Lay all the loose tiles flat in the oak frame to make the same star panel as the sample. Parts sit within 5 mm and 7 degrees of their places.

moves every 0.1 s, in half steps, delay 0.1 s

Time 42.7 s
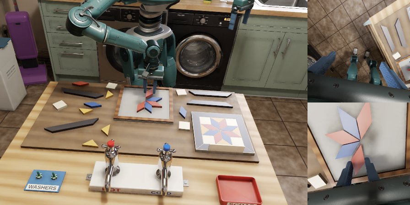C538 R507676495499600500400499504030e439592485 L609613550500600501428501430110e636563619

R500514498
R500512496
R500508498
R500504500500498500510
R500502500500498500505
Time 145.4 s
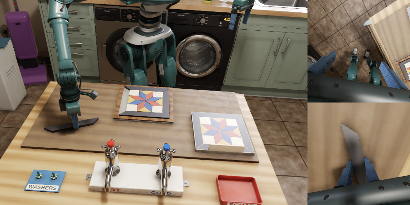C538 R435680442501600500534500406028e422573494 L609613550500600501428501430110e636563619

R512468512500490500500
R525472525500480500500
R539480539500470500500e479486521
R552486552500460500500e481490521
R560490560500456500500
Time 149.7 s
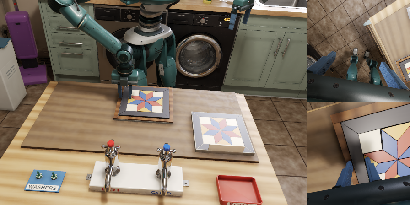C538 R480678487499600500600501496032e424575493 L609613550500600501428501430110e636563619

R500472500
R502460500500500500540
R510450504500500500540
R522442507500500500540
R534436511500500500540
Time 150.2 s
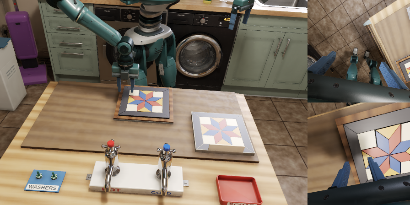C538 R481670487500600500600500496044e421571495 L609613550500600501428501430110e636563619

R546434512500502500540
R557436518500502500540
R563440520500500500539
R565444520
R561454518
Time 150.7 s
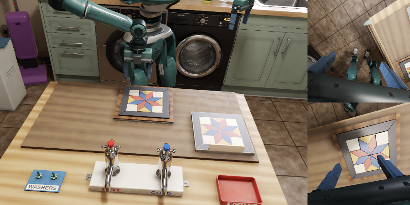C538 R493653491500600500600500496089e423572493 L609613550500600501428501430110e636563619

R553466518
R543476514
R528482509e527502479
R514490503e516496489
R506496500
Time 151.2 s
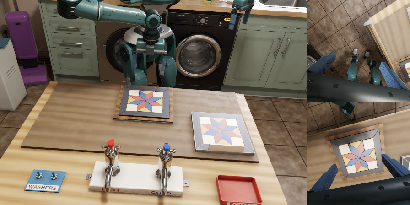C538 R506644495499600500600501496110e433577486 L609613550500600501428501430110e636563619

hold
hold
hold
hold
hold
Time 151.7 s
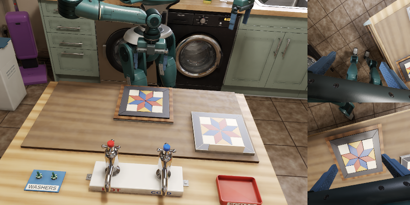C538 R506644495500600500600500496110e434576485 L609613550500600501428501430110e636563619

hold
hold
hold
hold
hold
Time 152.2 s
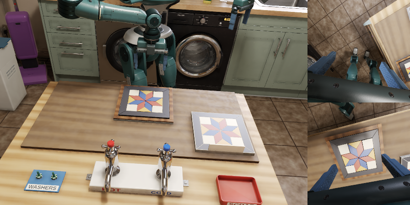C538 R506644495500600500600500496110e434576485 L609613550500600501428501430110e636563619

done
